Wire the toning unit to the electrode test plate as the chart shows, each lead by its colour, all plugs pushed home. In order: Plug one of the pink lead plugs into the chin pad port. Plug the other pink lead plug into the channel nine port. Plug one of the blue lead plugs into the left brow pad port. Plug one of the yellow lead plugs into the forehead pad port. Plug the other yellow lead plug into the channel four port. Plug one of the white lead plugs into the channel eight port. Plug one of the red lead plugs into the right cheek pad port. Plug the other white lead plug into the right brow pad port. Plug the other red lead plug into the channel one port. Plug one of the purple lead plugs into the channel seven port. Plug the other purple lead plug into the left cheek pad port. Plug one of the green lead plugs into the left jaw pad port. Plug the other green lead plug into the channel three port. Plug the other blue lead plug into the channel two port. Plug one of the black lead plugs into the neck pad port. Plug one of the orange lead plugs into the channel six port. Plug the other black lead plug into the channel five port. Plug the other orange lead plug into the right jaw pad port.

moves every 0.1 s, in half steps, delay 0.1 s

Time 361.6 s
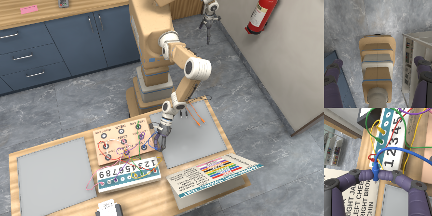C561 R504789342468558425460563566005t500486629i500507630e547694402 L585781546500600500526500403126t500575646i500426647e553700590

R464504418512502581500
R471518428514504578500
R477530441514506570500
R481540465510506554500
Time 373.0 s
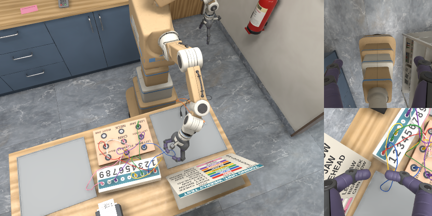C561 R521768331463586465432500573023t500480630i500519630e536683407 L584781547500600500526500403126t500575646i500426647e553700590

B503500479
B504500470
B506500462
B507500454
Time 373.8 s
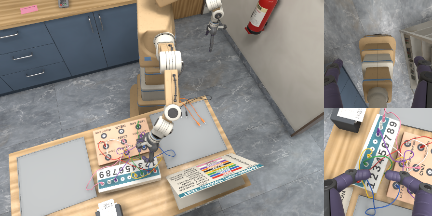C561 R481768332457586474449500586023t500480630i500519630e513683403 L591781528500600500504500400126t500575646i500426647e570700578

B511500426
R498498504 B512500422
B512500419
B512500419
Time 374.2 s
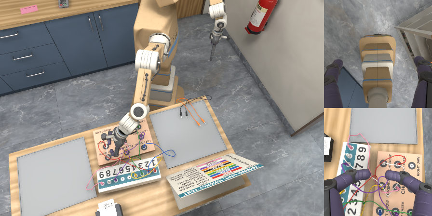C561 R443768342452586485470500595023t500480630i500519630e490683404 L594781509500600500482500402126t500575646i500426647e584700562

B512500419
B512500419
B512500421
B512500424
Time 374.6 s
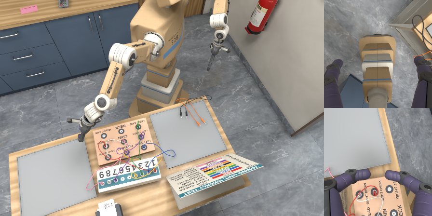C561 R404768363450587497494500600023t500480630i500519630e465683412 L591781488500600500458500409126t500575646i500426647e595700541

B511500427
B510500431
B510500437
B509500443
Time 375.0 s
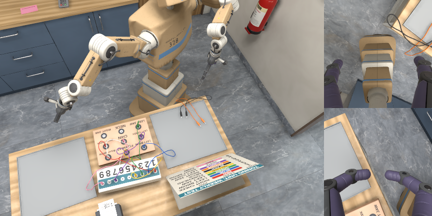C561 R374768389451587508517500599023t500480630i500519630e444683424 L585781469500600500439500421126t500575646i500426647e600700520

B508500449
B506500456
B505500464
B504500473
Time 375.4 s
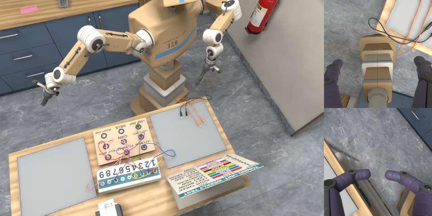C561 R357768412452586516532500595023t500480630i500519630e432683435 L578781457500600500427500431126t500575646i500426647e601700505

B503500481
B502500491
hold
hold
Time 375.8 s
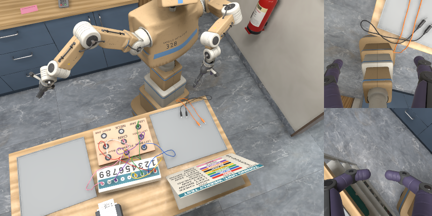C561 R352768421453587519538500593023t500480630i500519630e428683439 L574781453500600500423500436126t500575646i500426647e601700500

hold
R527500504498502487500
R554506502497506471500
R576508502498510461500
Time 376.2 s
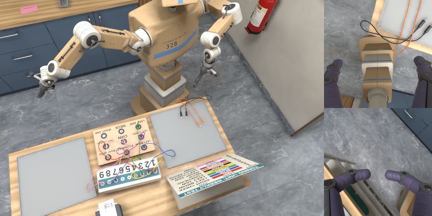C561 R354769421457588519538499592023t500480630i500519630e428682440 L574781453500600500423500436126t500575646i500426647e601700500

R589510503500514454500
R596512503502518453500
R605516501505520451500
R609518501509522453500
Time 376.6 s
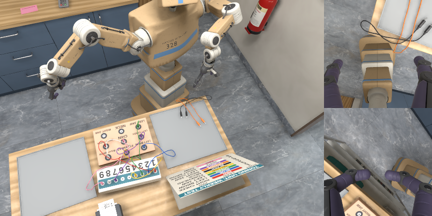C561 R373772420488597521545487588023t500480630i500519630e427681442 L574781453500600500423500436126t500575646i500426647e601700500

R614518500511526456500
R618518500514526459500
R619518501515526461500
R620518503515528466500
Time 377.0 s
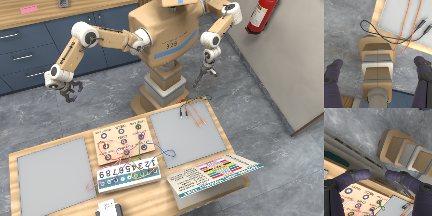C561 R398776420522594527552465578023t500480630i500519630e425684441 L574781453500600500423500436126t500575646i500426647e601700500

R620518503517528472500
R619518504516524477500
R622518502514524481500
R622518502513524487500
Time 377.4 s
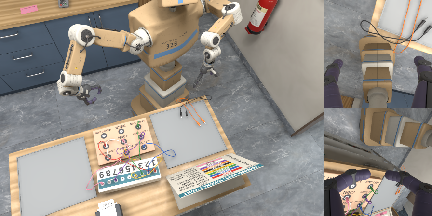C561 R425780419546583530557446562023t500480630i500519630e419688445 L574781453500600500423500436126t500575646i500426647e601700500

R622518502512524489500
R622516502510522493500
R620516503506522498500
R622516502502522503500
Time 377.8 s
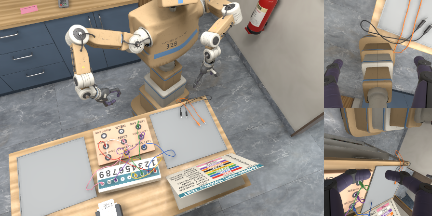C561 R451785419557577529562437547023t500480630i500519630e410698451 L574781453500600500423500436126t500575646i500426647e601700500

R625516502500522507500
R625514502498522511500
R626514501496522515500
R626514504492522517500
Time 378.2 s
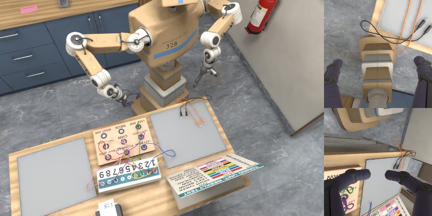C561 R477789419556580521572440536023t500480630i500519630e407708447 L574781453500600500423500436126t500575646i500426647e601700500

R622514505489522519500
R615514506487520521500
R607514505486520522500e634624363
R596508503486518519500e659572385
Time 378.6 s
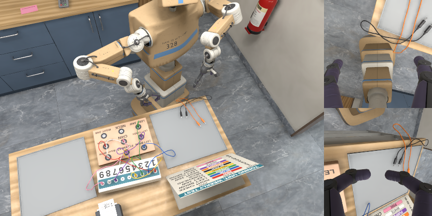C561 R503793419545589508585454527023t500480630i500519630e419727423 L574781453500600500423500436126t500575646i500426647e601700500

R582504503485512517500e647500417
R568504505485510517500e637456441
R561504505485510517500e630444460
R580508504483514521500e670432477
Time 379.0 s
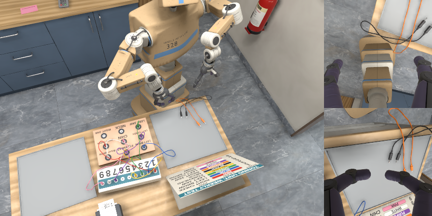C561 R521796418534594496592468521023t500480630i500519630e450732403 L575781453500600500423500436126t500575646i500426647e601700500

R604514504477518527500e715422504
R612522504474518530500e725428543
R598528506474516525500e689450568
R567536506480512516500e631476566
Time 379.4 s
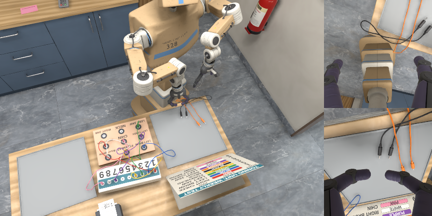C561 R542800417513597479599489513023t500480630i500519630e493716404 L575781453500600500423500436126t500575646i500426647e601700500

R536542507488508511500e583500548
R513532505493502504500e540508524
R502514503498500501500
hold
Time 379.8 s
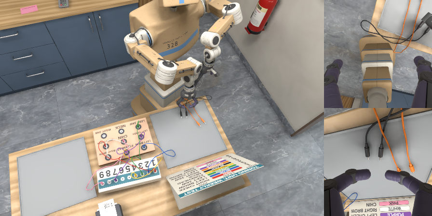C561 R551808417502595467600500507023t500480630i500519630e514714415 L574781453500600500423500436126t500575646i500426647e600700499

R501498504
hold
R501496504
R499480503e499478506
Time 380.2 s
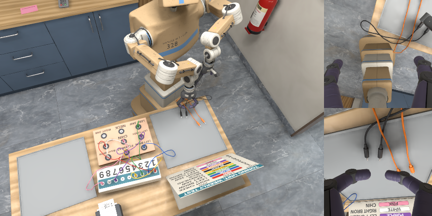C561 R551808417502595468600500507023t500480630i500519630e514714415 L574781453500600500423500436126t500575646i500426647e600700499

R499456503e496446515
R499436503e490428521
R498426504e485420527
R499428503e482432524
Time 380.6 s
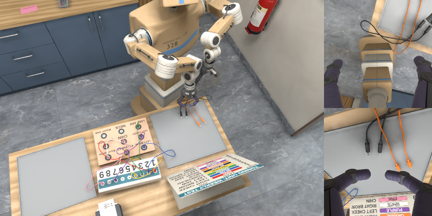C561 R551801417503595468600500507023t500480630i500519630e513704418 L575781453500600500423500436126t500575646i500426647e600700499

R499440503e483458514
R499464503e490480507
R499484503
hold
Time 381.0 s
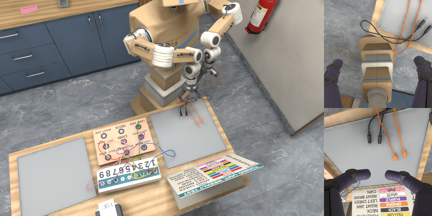C561 R551789418503595468600500507023t500480630i500519630e509693422 L574781453500600500423500436126t500575646i500426647e600700499

hold
hold
R499498503
hold
R498498501
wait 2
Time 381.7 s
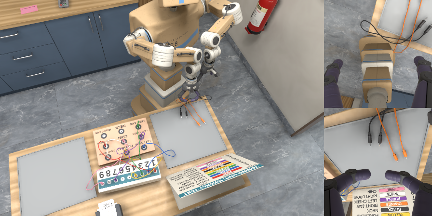C561 R551788417502595468600500507023t500480630i500519630e509693422 L575781453500600500423500436126t500575646i500426647e600700499

hold
R499492503e501506494 L501494504
R499482503e500506486 L501484504e497488499
R499472503e500500483 L499470503e497474499
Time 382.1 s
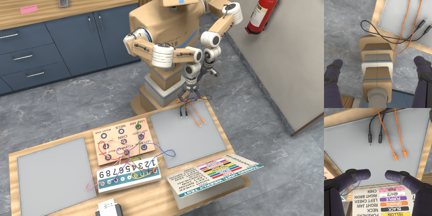C561 R551787417502595468600500508023t500480630i500519630e509693421 L575780453500600500423500436126t500575646i500426647e600700499

R498460504e500490483 L499458503e497464499
R498450504e500482486 L499452503e496458501
R499442503e498476489 L499444503e494452502
R501448502e500476493 L501446504e496454501
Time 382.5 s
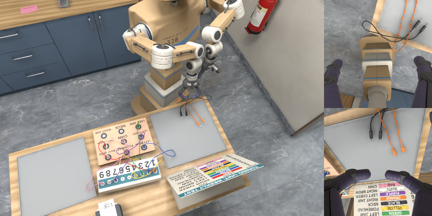C561 R551778417503595468600500508023t500480630i500519630e508690418 L574771453500600500423500436126t500575646i500426647e600692500

R501456504e503474493 L501454504e497460499
R501458504e502470496 L501458504e499462498
R501456504e502464499 L499456503e497460499
R499458503e502464499 L499458506e497462499
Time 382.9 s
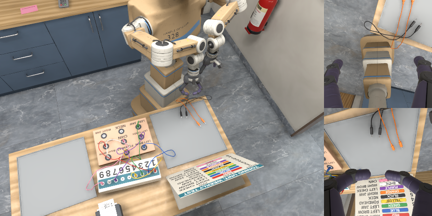C561 R551768417502595468600500507023t500480630i500519630e508684416 L575761453500600500423500436126t500575646i500426647e599682500

R499456503e500462500 L501456504e497460499
R499456503e500462500 L501458504e497462499
R499462503e502466499 L499464503e499466498
R501458504e502464499 L499460503e499464498
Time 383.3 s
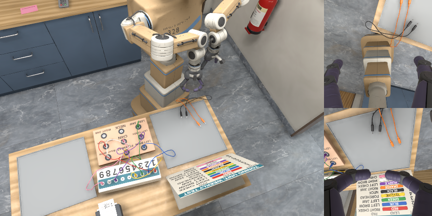C561 R551760417502595468600500507023t500480630i500519630e508675416 L575752453500600500423500436126t500575646i500426647e599673500

R501458504e502462499 L501458504e499462498
R499456503e500460500 L501456504e499460498
R498462504e502464499 L501462504e499464498
R499470506e504470499 L499470506e501468497
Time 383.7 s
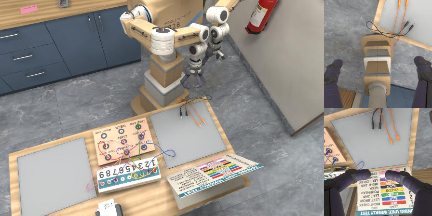C561 R551751417502595468600500507023t500480630i500519630e508667416 L575743453500600500423500436126t500575646i500426647e599664500

R501482504e504484499 L499484506e501482497
Le501496497
hold
hold
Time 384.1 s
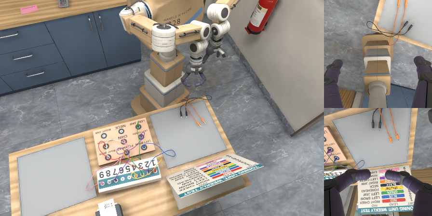C561 R551748417502595468600500507023t500480630i500519630e508662416 L574741453500600500423500436126t500575646i500426647e599660500

R498498504
R488518508503500505500 L501496504
R470562513514500517500e507526493
R451596516522498526500e510540490
R448590516523498523500e508542490
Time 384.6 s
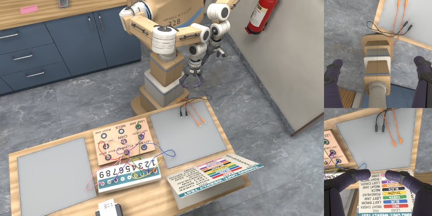C561 R548755419497596473600506508023t500480630i500519630e509665416 L574741453500600500423500436126t500575646i500426647e600660500

R463554513515498514500e502526492
R484518508
hold
hold
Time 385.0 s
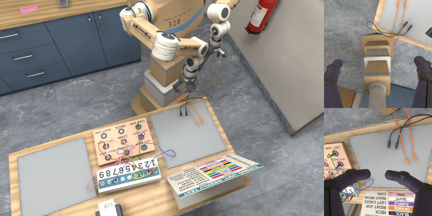C561 R540769421486598483598516510023t500480630i500519630e510671414 L575741453500600500423500436126t500575646i500426647e600660500

hold
hold
hold
R507506503502500499500
R521532503501500494500
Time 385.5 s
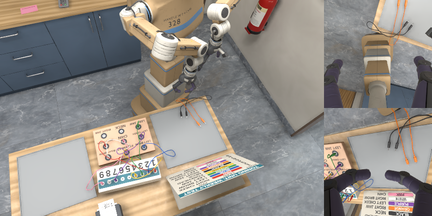C561 R540769421486598483598516510023t500480630i500519630e510671414 L575741453500600500423500436126t500575646i500426647e600660500

R538564499498500487500e512566492
R547594495498500482500e512596492
R543610492495502482500e508604497 Le499502498
R528606491492504484500e505600504
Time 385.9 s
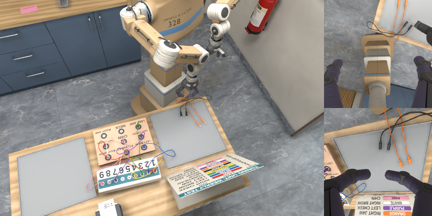C561 R547782420493598484599509510023t500480630i500519630e512683413 L575741453500600500423500436126t500575646i500426647e600660500

R513586494491504487500e495582503
R503554498492502491500e496558505
R500522500e497526502
R501504502498500497500
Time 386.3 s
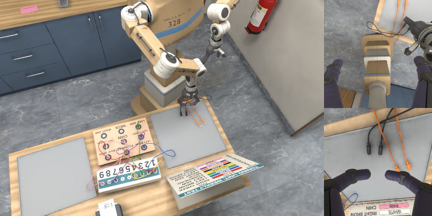C561 R551801417500598479600501507023t500480630i500519630e513700414 L575741453500600500423500436126t500575646i500426647e600660500

hold
R501496504
hold
R501484504
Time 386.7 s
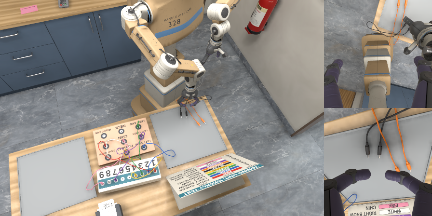C561 R552802417502597478600500507023t500480630i500519630e512701414 L575741453500600500423500436126t500575646i500426647e600660500

R503474505
R507498503
R507532503
R505544504
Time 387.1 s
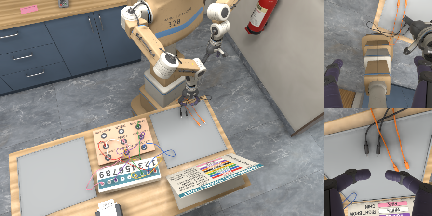C561 R553801418502597478600500507023t500480630i500519630e513700414 L574741453500600500423500436126t500575646i500426647e600660500

R501538504
R499520503
hold
hold
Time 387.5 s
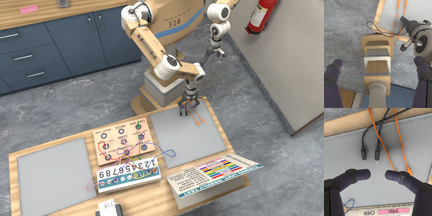C561 R553808417502597478600500507023t500480630i500519630e514706416 L575741453500600500423500436126t500575646i500426647e600660500

hold
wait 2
R501496504e498510501
Re490522500
Re483532500
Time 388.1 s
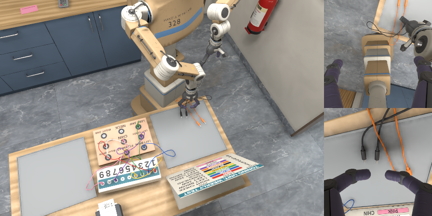C561 R553808418502597478600500507023t500480630i500519630e513707416 L575741453500600500423500436126t500575646i500426647e600660500

R498500501e484534501
R497518499498502501500e490534507
R499540498
R503554498499502498500
